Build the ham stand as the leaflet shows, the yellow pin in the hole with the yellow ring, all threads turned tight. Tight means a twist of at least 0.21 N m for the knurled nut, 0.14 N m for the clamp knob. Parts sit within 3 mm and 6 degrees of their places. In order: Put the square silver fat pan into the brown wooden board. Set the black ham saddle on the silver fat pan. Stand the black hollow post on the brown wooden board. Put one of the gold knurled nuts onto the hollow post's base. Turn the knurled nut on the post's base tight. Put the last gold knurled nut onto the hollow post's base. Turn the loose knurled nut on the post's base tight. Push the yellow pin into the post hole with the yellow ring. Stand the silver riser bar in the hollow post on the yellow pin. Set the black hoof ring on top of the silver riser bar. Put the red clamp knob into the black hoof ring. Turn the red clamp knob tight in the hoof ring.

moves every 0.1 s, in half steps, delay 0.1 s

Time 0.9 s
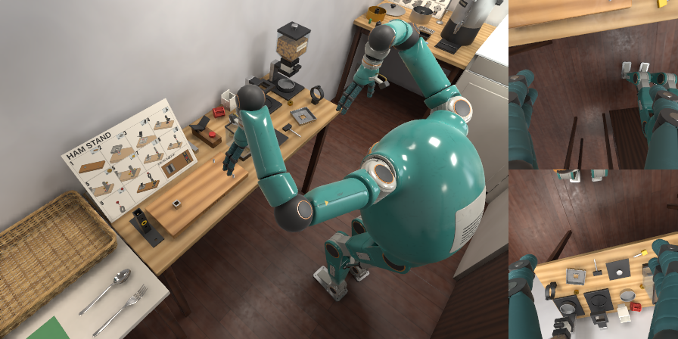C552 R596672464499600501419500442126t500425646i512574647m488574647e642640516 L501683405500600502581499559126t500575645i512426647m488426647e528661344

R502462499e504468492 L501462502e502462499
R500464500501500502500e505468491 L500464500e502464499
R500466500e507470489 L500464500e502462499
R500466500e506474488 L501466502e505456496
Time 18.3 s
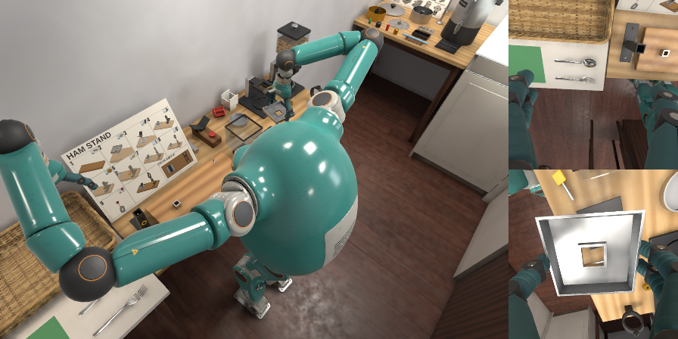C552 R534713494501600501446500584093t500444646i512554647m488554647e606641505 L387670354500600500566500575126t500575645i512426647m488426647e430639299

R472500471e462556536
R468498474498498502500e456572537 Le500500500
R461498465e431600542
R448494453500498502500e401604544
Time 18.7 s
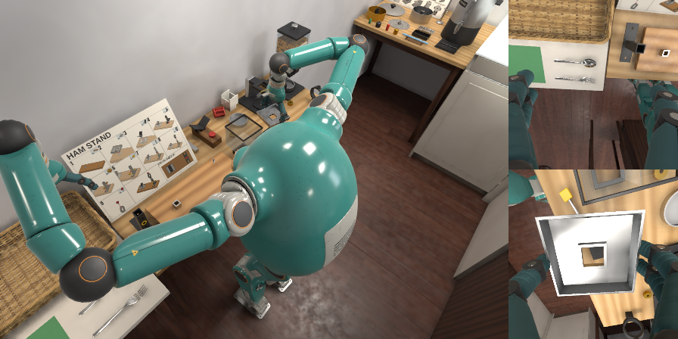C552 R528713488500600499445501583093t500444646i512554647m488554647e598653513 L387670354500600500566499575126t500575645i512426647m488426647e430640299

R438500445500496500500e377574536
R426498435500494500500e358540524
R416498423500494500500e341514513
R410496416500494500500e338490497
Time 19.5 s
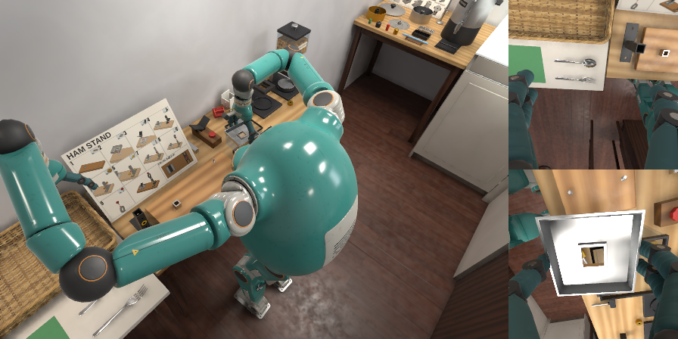C552 R495712459501600500439500579093t500444646i512554647m488554647e539667517 L387670354500600500566500575126t500575645i512426647m488426647e430640299

R410492418500496502500e387490434
R410492418498494500500e396492429
R410490418498494500500
R410492418498494502500
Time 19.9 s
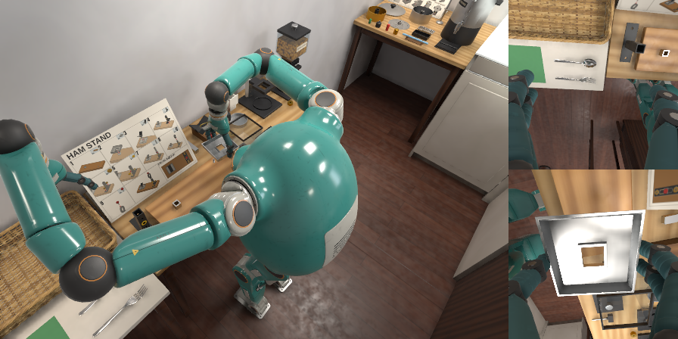C552 R475711440501600500436500577093t500444646i512554647m488554647e513663503 L387669354500600500566500575126t500575645i512426647m488426647e430639299

R410488416500494502500
R410490416500494502500
R410492418498494502500
R411510422498494502500
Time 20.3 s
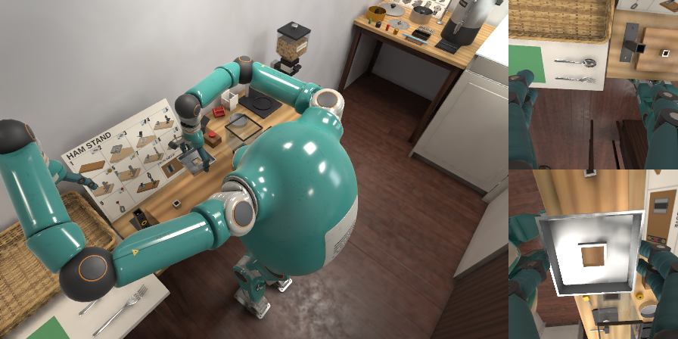C552 R455709422501600501433500574093t500444646i512554647m488554647e495660484 L387670354500600500566500575126t500575645i512426647m488426647e430640299

R416532425498494502500
R433564440498494500500
R456592462498494502500
R476608482498494502500
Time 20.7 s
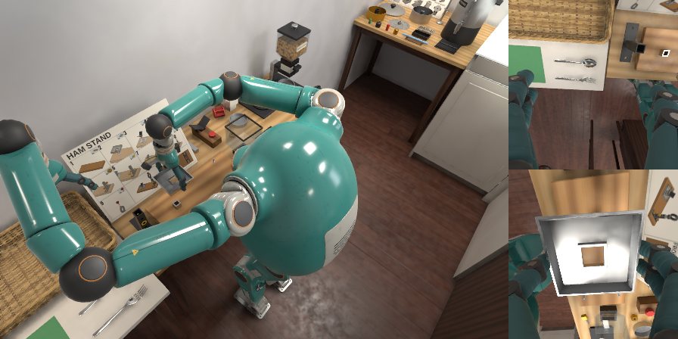C552 R438716406501600500430501571093t500444646i512554647m488554647e486663463 L387670354500600500566500575126t500575645i512426647m488426647e430640299

R491608496
R498590502500498502500
R500566502500498502500
R502538500
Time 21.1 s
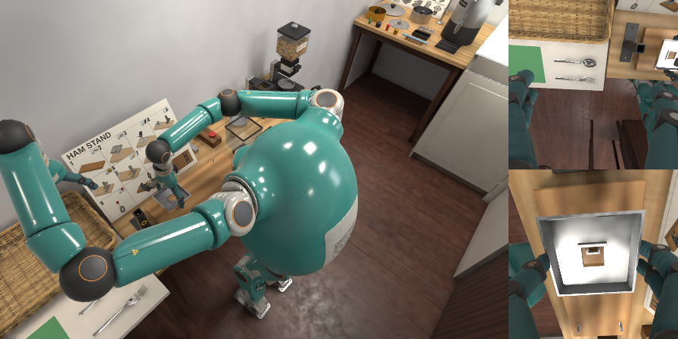C552 R435738404500600500428500569093t500444646i512554647m488554647e486675458 L387670354500600500566500575126t500575645i512426647m488426647e430640299

hold
hold
hold
R505508507
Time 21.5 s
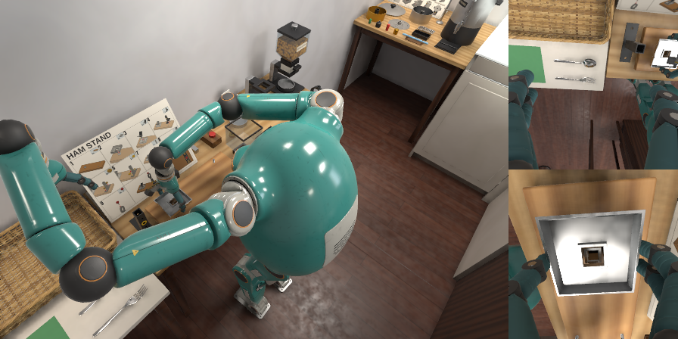C552 R435743404500600500427500569093t500444646i512554647m488554647e486678458 L387670354500600501566499575126t500575645i512426647m488426647e430640299

R513516512
R510512510
hold
hold
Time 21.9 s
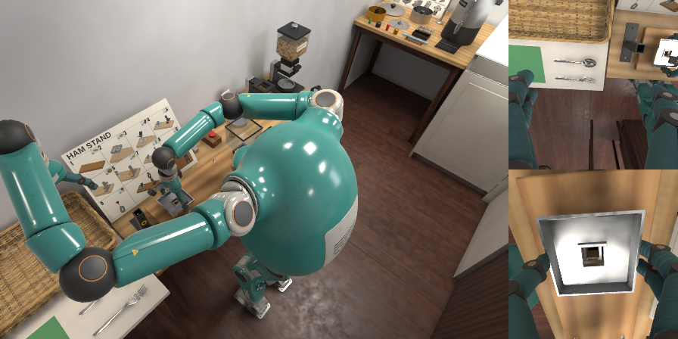C552 R437745406500600500427500569093t500444646i512554647m488554647e487679460 L387670354500600500566499575126t500575645i512426647m488426647e430640299

hold
R500500498500498500500
R500504498
R500510498
R500514498
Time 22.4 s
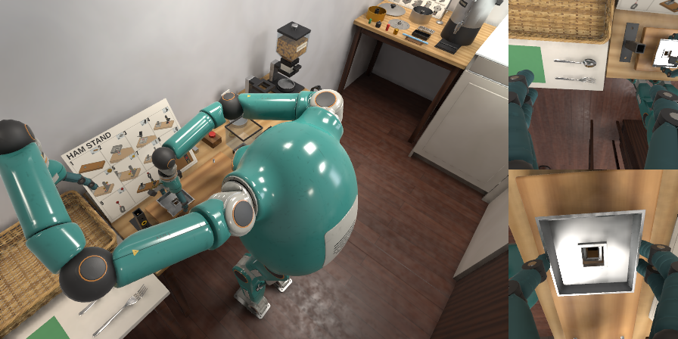C552 R436745405500600500427500568093t500444646i512554647m488554647e487680460 L387670354500600500566499575126t500575645i512426647m488426647e430640299

hold
R500502500
hold
hold
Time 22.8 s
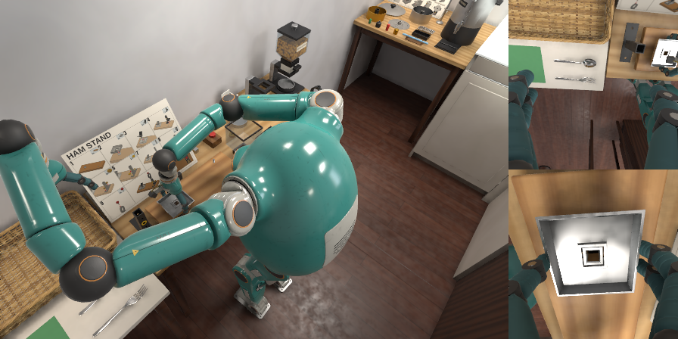C552 R437747405500600500427500568093t500444646i512554647m488554647e487681460 L387670354500600500566499575126t500575645i512426647m488426647e430640299

R500512500
R500524500
R500524500
R500516500
